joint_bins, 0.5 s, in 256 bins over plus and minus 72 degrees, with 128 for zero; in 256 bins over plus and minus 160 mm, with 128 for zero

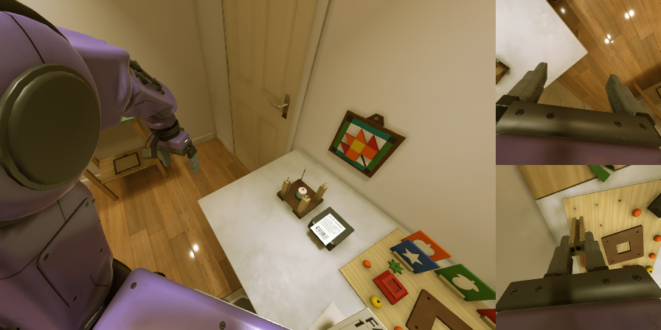R joints 155 48 -62 67 24 -71 -98, 249 -774 224, 1 -1 -100, -70 71 -1, 23. L joints 170 -19 -24 121 44 -70 -16, 401 329 329, 0 0 -100, 0 100 0, 94. Torso joints 799. Base. Camera 126 23 714, 65 20 -74, 30 -95 0

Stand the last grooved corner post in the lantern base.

125 108 119 159 143 141 110 36 128 128 128 128 128 128 128 255 128 128 128 128
